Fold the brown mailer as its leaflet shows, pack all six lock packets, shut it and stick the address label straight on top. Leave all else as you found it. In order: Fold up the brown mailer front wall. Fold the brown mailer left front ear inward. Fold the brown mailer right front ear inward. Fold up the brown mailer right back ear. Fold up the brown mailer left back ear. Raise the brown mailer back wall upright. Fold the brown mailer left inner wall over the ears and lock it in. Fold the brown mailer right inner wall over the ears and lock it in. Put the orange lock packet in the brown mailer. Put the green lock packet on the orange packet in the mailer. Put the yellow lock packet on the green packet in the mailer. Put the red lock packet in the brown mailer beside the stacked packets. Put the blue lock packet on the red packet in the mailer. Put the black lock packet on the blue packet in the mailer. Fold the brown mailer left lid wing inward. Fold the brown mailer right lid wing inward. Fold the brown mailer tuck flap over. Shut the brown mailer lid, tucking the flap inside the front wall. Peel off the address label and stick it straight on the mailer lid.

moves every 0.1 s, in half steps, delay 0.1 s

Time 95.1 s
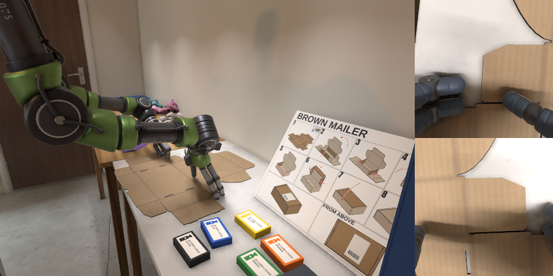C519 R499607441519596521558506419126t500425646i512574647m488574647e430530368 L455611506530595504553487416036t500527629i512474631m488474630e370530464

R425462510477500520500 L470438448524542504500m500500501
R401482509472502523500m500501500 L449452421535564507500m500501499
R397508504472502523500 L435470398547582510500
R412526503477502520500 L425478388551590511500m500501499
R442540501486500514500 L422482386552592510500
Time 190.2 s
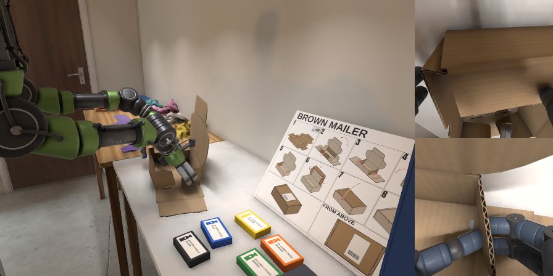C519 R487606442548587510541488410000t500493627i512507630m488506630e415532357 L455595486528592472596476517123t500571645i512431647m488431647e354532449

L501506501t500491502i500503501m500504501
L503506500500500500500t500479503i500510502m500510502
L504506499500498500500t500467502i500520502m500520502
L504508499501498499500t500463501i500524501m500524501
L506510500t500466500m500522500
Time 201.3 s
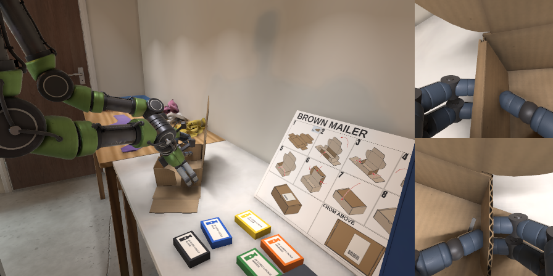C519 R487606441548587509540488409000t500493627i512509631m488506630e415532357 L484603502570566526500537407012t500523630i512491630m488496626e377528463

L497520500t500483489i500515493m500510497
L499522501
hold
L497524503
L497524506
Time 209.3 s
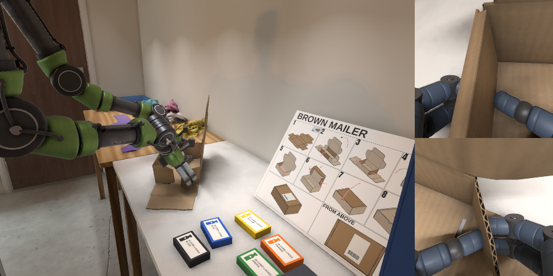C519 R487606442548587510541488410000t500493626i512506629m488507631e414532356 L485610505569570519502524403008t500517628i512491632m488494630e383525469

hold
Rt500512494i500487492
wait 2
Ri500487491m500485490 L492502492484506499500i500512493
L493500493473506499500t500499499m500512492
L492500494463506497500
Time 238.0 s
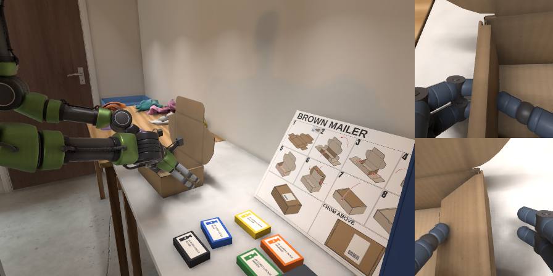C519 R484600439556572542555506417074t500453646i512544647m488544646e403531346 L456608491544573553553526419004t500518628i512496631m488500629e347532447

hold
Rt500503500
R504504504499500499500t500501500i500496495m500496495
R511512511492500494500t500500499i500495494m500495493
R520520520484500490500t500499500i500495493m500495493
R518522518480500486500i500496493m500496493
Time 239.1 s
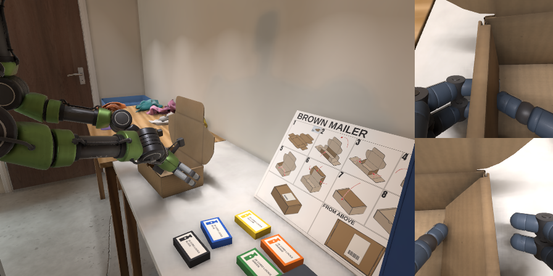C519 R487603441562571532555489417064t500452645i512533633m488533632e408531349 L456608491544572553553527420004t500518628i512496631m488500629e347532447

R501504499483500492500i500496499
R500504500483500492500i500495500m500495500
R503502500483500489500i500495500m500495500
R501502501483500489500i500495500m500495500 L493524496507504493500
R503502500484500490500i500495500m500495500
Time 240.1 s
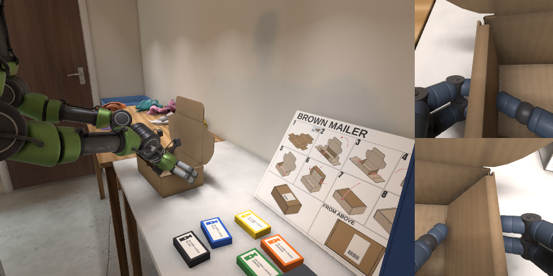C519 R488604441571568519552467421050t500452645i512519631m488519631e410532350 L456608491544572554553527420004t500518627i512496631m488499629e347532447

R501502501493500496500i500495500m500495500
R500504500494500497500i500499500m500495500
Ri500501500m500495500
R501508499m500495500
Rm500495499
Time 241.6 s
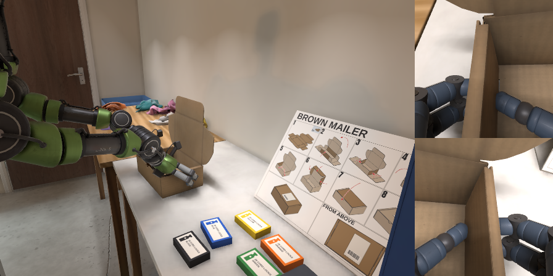C519 R489606439573566516551462423012t500476642i512508627m488502627e411532351 L456608490544572554554528420003t500517627i512495631m488499629e347532447

R497510500510500507500t500507494i500491496m500491496
R497508500516500513500i500491496
R499506501518500513500t500507495i500491496m500491496
R499506501520500514500t500506495i500491496m500490495
R499506501520500514500i500491496
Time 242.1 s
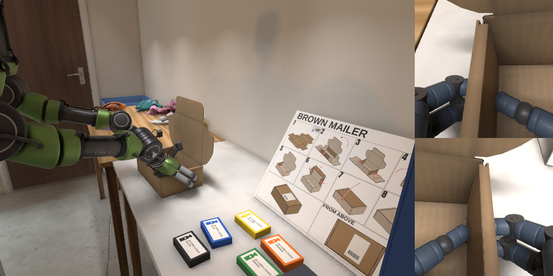C519 R489607439570569520553470421008t500477637i512505627m488500627e410532350 L456608490544571555554528421003t500517627i512495631m488498629e347532447

R499506501521500513500t500511491i500483495m500487494
R499506501521500513500t500516483m500487493
R497506503521500513500t500516485m500487493
R497504503521498513500t500515487i500486492m500487492
R497502503521498513500t500514491i500486491m500487491
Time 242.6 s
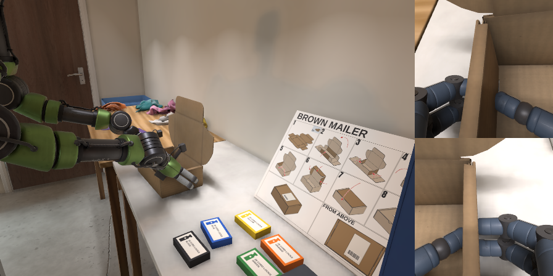C519 R489607438563572529554486417004t500478631i512500629m488498628e408532350 L456609490544571555554528421003t500517627i512495631m488498629e347532447

R499502504521498513500t500513492
R499500504i500487491
hold
R499498507504500501500t500514493i500488490m500487490
hold
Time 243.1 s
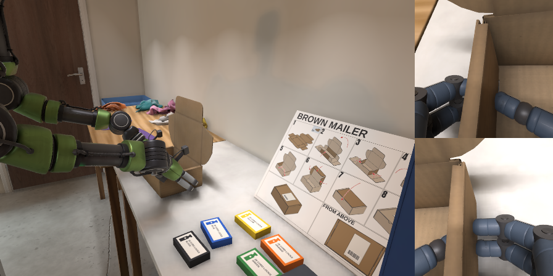C519 R489607438558572538555500417005t500476631i512498628m488498627e407532350 L456609490545570555554528421003t500517627i512495631m488498629e347532447

hold
Rt500513494i500487489m500486489
R497500506t500512495i500488490m500488492
R494504503494502497500t500510496i500490491m500490493
R492506500490504493500t500508496i500491492m500492494
R490510501484504490500t500507497i500491493m500492495
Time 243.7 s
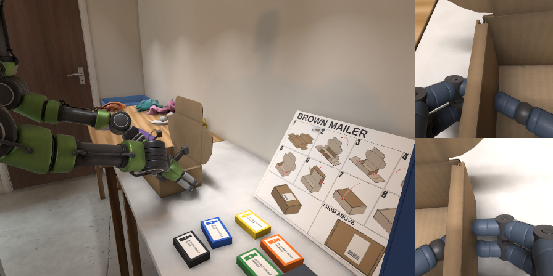C519 R489608438558572537555499416005t500476631i512498628m488497627e407532350 L456609490545570555554528421003t500517627i512494631m488498629e347532447

R490514504482502487500t500506497i500492494m500493495
R490518504479500487500i500493495m500494496
R490520507479500487500t500505498i500494496m500495497
R490522507482500487500t500507496i500497500m500498501
R489522509484500484500
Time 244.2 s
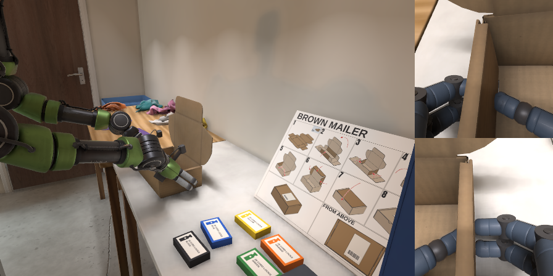C519 R488608438564571529554486417006t500475630i512499628m488497627e408531350 L456609490545570555554528420003t500516626i512494631m488498629e347532447

R492522508489502483500 L494520497
R493522507491502480500t500505497
R494524506496504479500
R494524506499504479500m500497499
R496524504499506479500
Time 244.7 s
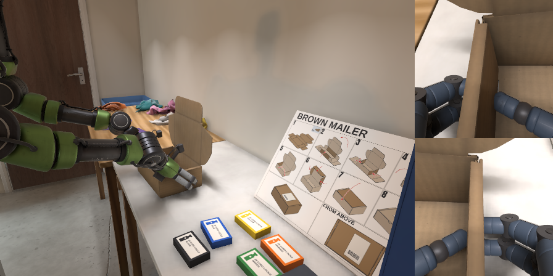C519 R488607438565571528556480420006t500478628i512502631m488499629e409532350 L456609490545570555554528420003t500516626i512494631m488498630e347532447

hold
hold
R493526504500506483500
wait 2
R493524504t500503499i500495498m500498499 L492518497t500490494i500512493m500510494
R493522504t500501500i500498500m500499500 L492516497t500497498i500505498m500504498
R494518506t500499500i500501500m500501500 L492514497t500501500i500499500m500499500
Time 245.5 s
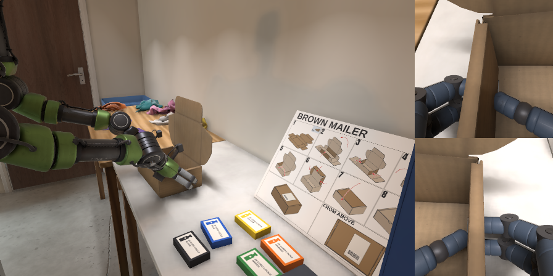C519 R488607438566570527556479420006t500478628i512502631m488499630e408532350 L456609490545570555554528421004t500516627i512494631m488497630e347532447

R494516506t500498500i500502500m500502500 L493510499t500502500i500499500m500498500
R496512504t500496500i500503499m500503500 L496506499t500503500i500498499m500498499
R496506501503506486500t500495500i500504499m500504500 L496498499497504494500t500504500i500497499m500497499
R489492500514506500500t500489506i500519499m500520500 L494486494479506482500t500513502i500484498m500483499
R477476497525508514500t500492503i500520499m500518500 L490466487459506470500t500511502i500481497m500481499
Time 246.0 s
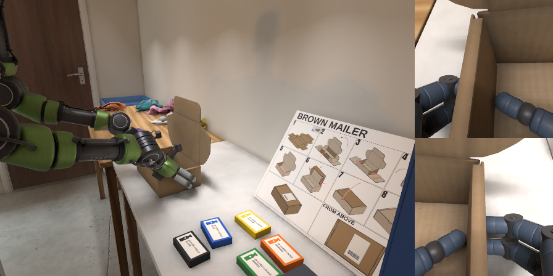C519 R487607439567569527555478419015t500473629i512507631m488503630e408532349 L455609490546570554553527420013t500520627i512488632m488492630e346532446

R463452489528508520500t500496499m500517500 L476440476460506469500t500507502m500480499
R450432482524506518500t500502497m500511500 L458420463t500500501i500494500m500491501
R442418470516502513500t500505498 L442410453t500497501i500501501m500498501
R441410463508500508500t500506499 L434408453496500496500
R446404458503500511500t500505500 L436402465492500503500
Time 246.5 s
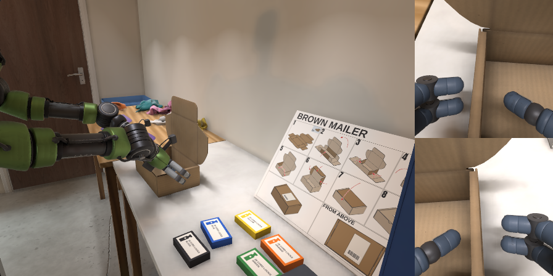C519 R479597436560573534553496415038t500470630i512525630m488524630e401530342 L449597484557572539553504415037t500527629i512473630m488474630e337530440

R456406459500500514500 L443402480487500507500
R472430469 L460426492487500507500
L477458497
hold
R499496499
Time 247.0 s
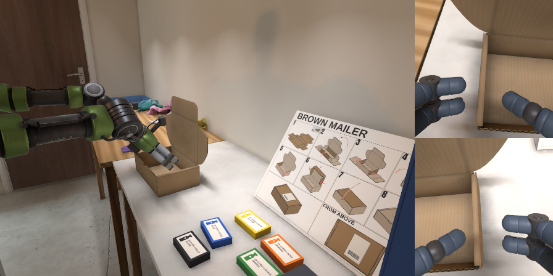C519 R472583430555576534553500415034t500474630i512525630m488525630e393526334 L440582480555576534553500415035t500526629i512475630m488475630e327527433

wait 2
Lm500500501
Lt500506506i500494506m500495506
Lt500522515i500479515m500480515
Lt500538516i500463516m500463516
Lt500538510i500459509m500459509
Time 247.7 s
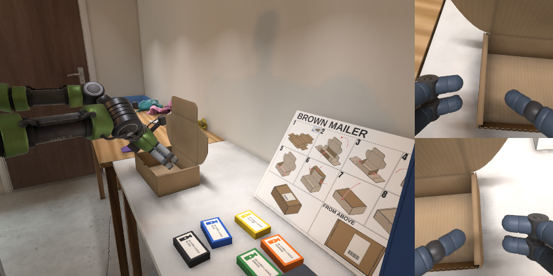C519 R472582430555576534553500415034t500474630i512525630m488525630e393526333 L440582480555576534553500415049t500533636i512468637m488468637e327527433

Lt500525503i500472502m500472502
Lt500512500i500486499m500486499
Lt500507499
Lt500504499
Ri500500501m500500501
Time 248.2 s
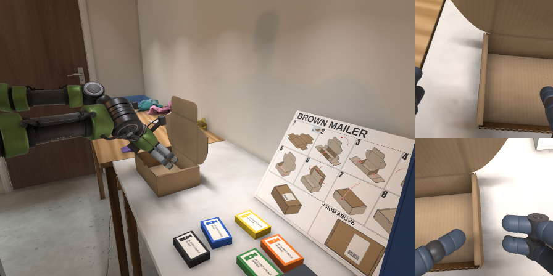C519 R472582430555576534553500415034t500474630i512525630m488525630e393526334 L440582480555576534553500415126t500573646i512426646m488426647e327527433

Rt500494506i500505506m500506506
Rt500479515i500520515m500521515
Rt500462516i500537516m500538516
Rt500462510i500541509m500541509
Ri500528502m500528502
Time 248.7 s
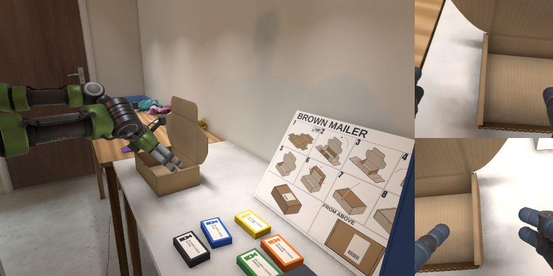C519 R472582430555576534553500415090t500446646i512553647m488553647e393526334 L440582480555576534553500415126t500575645i512426646m488426647e327527433

Rt500488500i500514499m500513499
Rt500493499
Rt500496499m500501500
hold
R499490499e500492500 L500490500e500492500
R499476499e500476500 L500476500e500476500
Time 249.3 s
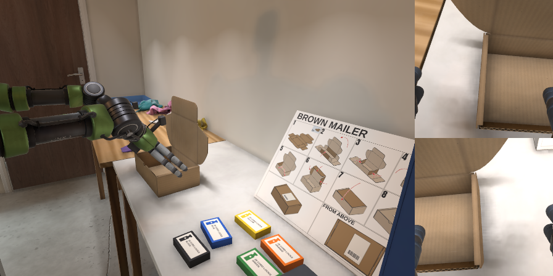C519 R472582430555576534553500415126t500425646i512574647m488574647e393526334 L440582480555576534553500415126t500575645i512426646m488426647e327527433

R499456499e500460500 L500456500e500460500
R500440500e500448500 L499440499e500448500
R500434500e500444500 L499432499e499444501
R500434500e500442500 L499434499e499442501
R499438499e500442500 L499438499e500442500
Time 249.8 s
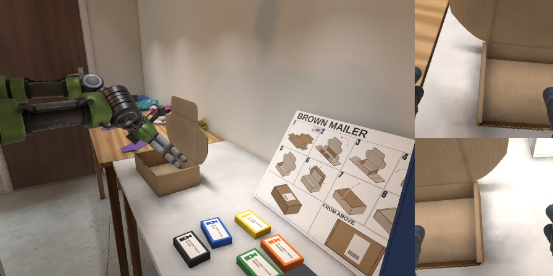C519 R472574430555576534553500415126t500425645i512574647m488574647e393519333 L440574480555576534553500415126t500575645i512426646m488426647e327520433

R499442499e500442500 L500442500e500442500
R499442499e500442500 L500442500e500442500
R500446500e501442501 L500446500e501442501
R500456500e503444503 L499456499e501444501
Re503462503 Le501460501
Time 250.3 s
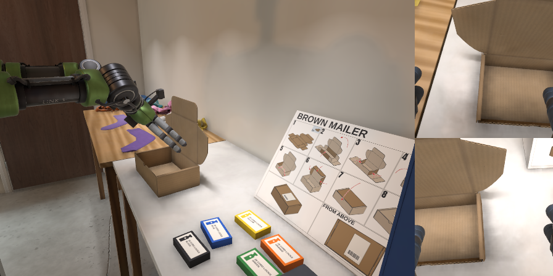C519 R472562430555576534553500415126t500425645i512574647m488574647e393508333 L440562480555576534553500415126t500575645i512426646m488426647e327508433

hold
L499496501
hold
hold
R499498499
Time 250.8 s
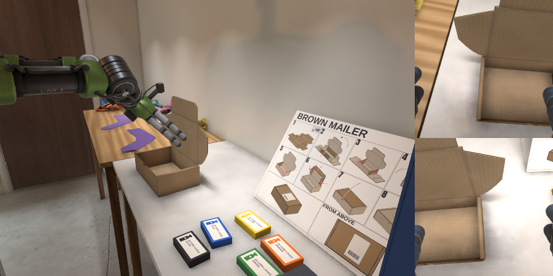C519 R472559430555576534553500415126t500425645i512574647m488574647e393503334 L440559480555576534553500415126t500575645i512426646m488426647e327503433

hold
B501501501
B505507509
B511515520
B514520526
L498502510499500501500 B511516520
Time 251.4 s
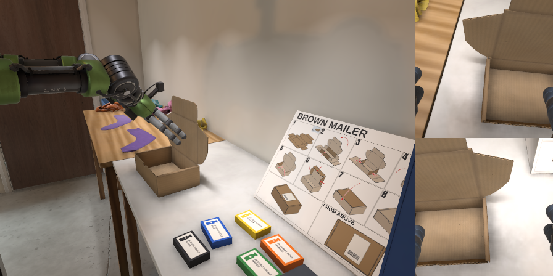C519 R471559435554576536556500417126t500425645i512574647m488574647e395503338 L438559484554576536555500417126t500575645i512426646m488426647e326503436

hold
hold
hold
L501494483
hold
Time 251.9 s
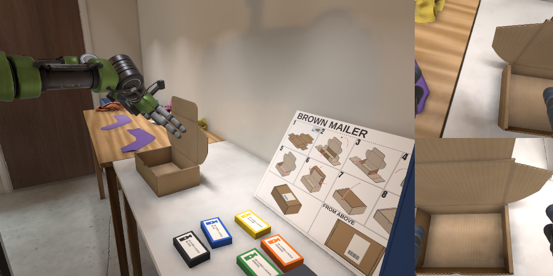C519 R470559445552576537559500419126t500425645i512574647m488574647e396503344 L434559494552577537558500419126t500575645i512426646m488426647e324503439

hold
R499500511499500501500
R498500507
hold
hold
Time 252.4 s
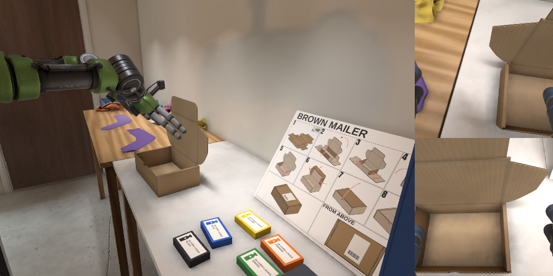C519 R470559445552577537558500419126t500425645i512574647m488574647e397503344 L435559494552577537558500419126t500575645i512426646m488426647e325503439

hold
hold
hold
R528518462501526507500t500504500i500496500m500496500 L497510505496502504500t500496500i500504500m500504500
R557536423501552513500t500512500i500488500m500488500 L494522511491504508500t500488500i500512500m500512500
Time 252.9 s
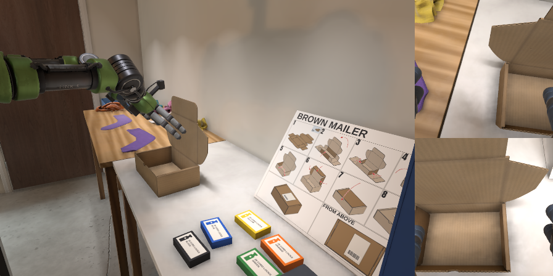C519 R470559444552577538558500419126t500425645i512574647m488574647e397503344 L435559493552577537558500419126t500575645i512426646m488426647e325503439

R579552387502574520500t500512500 L491530514487504512500t500488500i500512500
R590556375503582521500t500511499i500490499m500490499 L489534515486504515500t500489500i500511500m500510500
R597558371501586523500t500511499i500490499m500490499 L489534515485504516500t500489500i500511500m500510500
R603560374501588523500t500511500i500489500m500489500 L489536515485504516500t500489500i500511500m500511500
R611558381500592524500t500504500i500498500m500497500 L490534516484504515500t500489500i500511500m500510500
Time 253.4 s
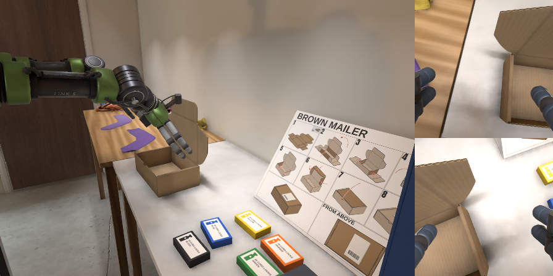C519 R484568425554583516519506402100t500441645i512559647m488558647e391503348 L433564495547583530556498417101t500560646i512442647m488441647e330505440

R616558384500594524500t500508501i500494501m500494501 L490536516484506515500t500489500i500511500m500510500
R622558387500592524500t500501500i500499500m500499500 L490534516485506516500t500489500i500511500m500511500
R624558390501590523500t500505500i500496500m500496500 L490536516485506516500t500489500i500511500m500511500
R626560391500586521500t500500499m500499500 L490534516485504516500t500489500i500512500m500511500
R628560392500580521500t500503500m500498500 L489534515485504516500t500488500i500512500m500512500
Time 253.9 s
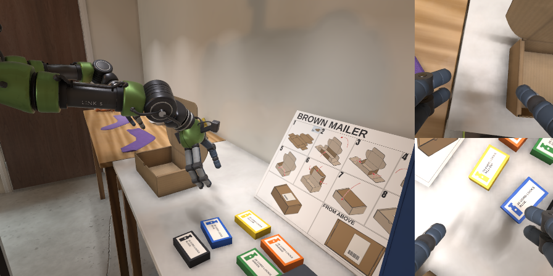C519 R506580402539591487459505409085t500449646i512552647m488551647e400507361 L431572498539590519553495416068t500543646i512458647m488457647e338507445

R630560393500576518500t500499500m500499500 L489536515485504516500t500490500i500510500m500512500
R630558393500574518500 L489536515486506515500t500493498i500505499m500506499
R628558392500574518500t500498500 L489536515486506515500t500497500i500503500m500503500
R622554397499570517500 L488532513485504513500t500493499i500506499m500506499
R590536423498552513500 L491522511t500486496i500511497m500512497
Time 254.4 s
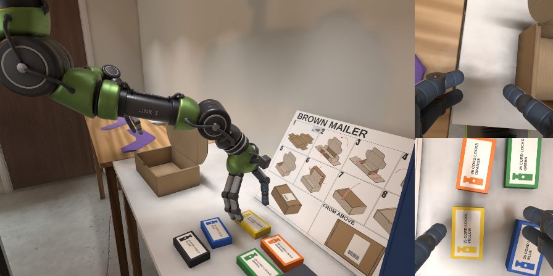C519 R530593381515595474419497442083t500450645i512550647m488550647e428508371 L429579501530595509551492414042t500529645i512470646m488470647e345508451

R551518455498530507500 L494512505493502507500t500501500i500501500m500501500
Li500497501
hold
hold
hold
